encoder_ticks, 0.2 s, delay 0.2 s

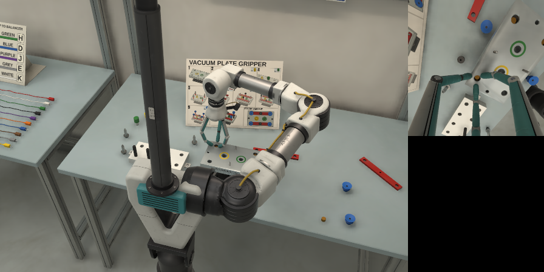R joints 105 29 -98 99 -81 86 70, 488 -24 98, -1 0 -100, -100 2 1, 25, tips 0 -18 199, 17 10 199, -17 10 199. Torso joints 308. Base. Camera -656 -327 1246, 70 22 -68, 28 -96 -2
3246,2382,931,3169,1131,3030,2839,25,0,-18,199,17,10,199,-17,10,199,308,0,0,2048

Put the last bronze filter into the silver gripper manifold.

3254,2382,936,3168,1139,3038,2838,24,0,-18,199,15,9,199,-17,10,199,308,0,0,2048
